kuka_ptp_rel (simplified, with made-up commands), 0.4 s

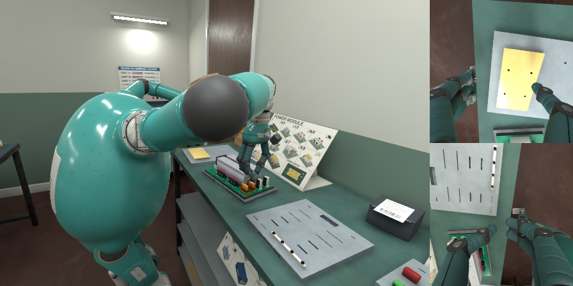R joints 97 120 -69 134 -64 90 38, 278 -379 213, 0 1 -100, -100 1 0, 15, tips 0 -16 145, 12 15 147, -12 15 146. L joints 100 83 -89 116 -81 77 44, 417 286 96, -2 1 -100, 99 -15 -2, 105, tips 0 62 145, 12 -61 147, -12 -61 147. Torso joints 464. Base. Camera -145 -787 482, 54 78 -31, 83 -56 2

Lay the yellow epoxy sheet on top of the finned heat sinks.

R: PTP_REL {A1 0.26, A2 3.22, A3 0.31, A4 -0.34, A5 1.15, A6 1.18, A7 -3.16}
L: PTP_REL {A1 -2.14, A2 -8.81, A3 -0.28, A4 -7.85, A5 -2.13, A6 -1.62, A7 -3.18}
L: GRIP(105.8)
